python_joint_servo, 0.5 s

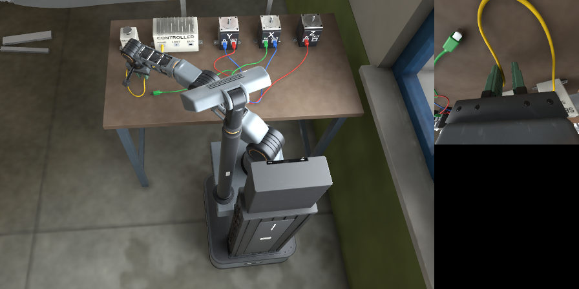R joints -51 53 47 -11 77 74, 479 459 897, 17 -7 -98, 37 93 0, 20. Torso joints 386. Base. Camera -526 281 2163, 45 -7 -89, -11 -99 3
arm.servo_j([-0.885, 0.933, 0.821, -0.186, 1.336, 1.299])
arm.gripper.move(0.020)
torso.move(0.386)
base.move(0.000, 0.000, 0.000)

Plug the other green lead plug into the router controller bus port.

arm.servo_j([-0.903, 0.622, 1.316, -0.213, 0.983, 0.739])
arm.gripper.move(0.035)
